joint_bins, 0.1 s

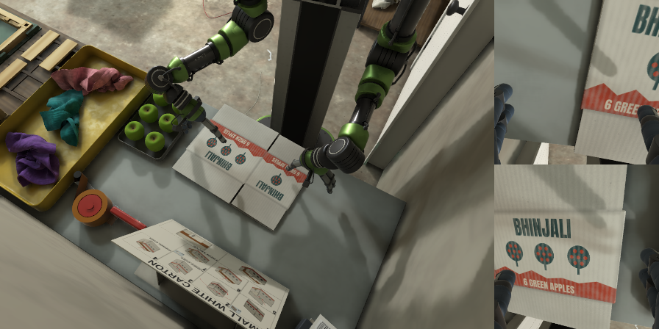R joints 35 -15 106 -127 111 -103, 338 -260 78, 4 26 -97, -18 -95 -26, 126, tips 0 -75 146, 12 74 147, -12 74 147. L joints -8 -10 102 38 -94 90, 373 112 46, -2 3 -100, -19 -98 -3, 126, tips 0 75 146, 12 -74 147, -12 -74 147. Torso joints 754. Base. Camera 855 62 1062, -41 -14 -90, -30 95 -1

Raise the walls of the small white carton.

128 128 128 128 128 128 255 128 128 128 128 128 128 128 128 128 135 133 123 126 125 121 255 128 128 128 128 128 128 128 128 128 128 128 128 128
